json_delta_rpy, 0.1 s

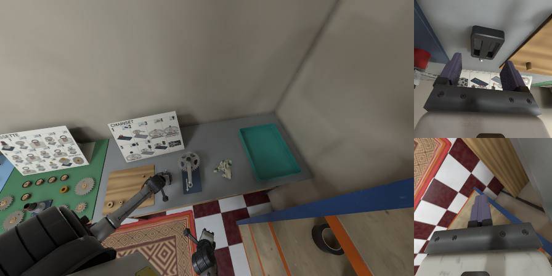R 194 33 70, 41 24 -88, 89 14 44, 0. L 271 409 72, 30 30 -91, -71 70 0, 75. Base. Head 35 57. Camera 216 40 948, 44 31 -84, 58 -81 0

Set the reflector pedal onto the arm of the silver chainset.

{}
